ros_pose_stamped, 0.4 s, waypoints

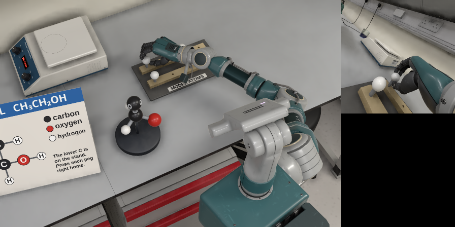R 746 -187 70, 55 32 -78, 69 36 63, 22, tips 15 28 124, 24 67 125, 6 65 125, -10 40 63, -21 39 56. Camera -275 477 1528, 45 -33 -83, -61 -79 -1
pose: {position: {x: 0.7460, y: -0.1866, z: 0.0697}, orientation: {x: 0.485, y: 0.808, z: 0.293, w: 0.162}}
gripper: {position: 0.0225}
thumb: {thumb_x: 0.0150, thumb_y: 0.0285, thumb_z: 0.1241}
index: {index_x: 0.0236, index_y: 0.0668, index_z: 0.1254}
middle: {middle_x: 0.0061, middle_y: 0.0651, middle_z: 0.1254}
ring: {ring_x: -0.0099, ring_y: 0.0400, ring_z: 0.0626}
little: {little_x: -0.0211, little_y: 0.0393, little_z: 0.0561}

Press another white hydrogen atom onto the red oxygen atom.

pose: {position: {x: 0.7459, y: -0.1866, z: 0.1118}, orientation: {x: 0.485, y: 0.808, z: 0.293, w: 0.162}}
gripper: {position: 0.0079}
thumb: {thumb_x: 0.0153, thumb_y: 0.0370, thumb_z: 0.1220}
index: {index_x: 0.0229, index_y: 0.0628, index_z: 0.1246}
middle: {middle_x: 0.0061, middle_y: 0.0617, middle_z: 0.1242}
ring: {ring_x: -0.0099, ring_y: 0.0400, ring_z: 0.0585}
little: {little_x: -0.0208, little_y: 0.0398, little_z: 0.0532}
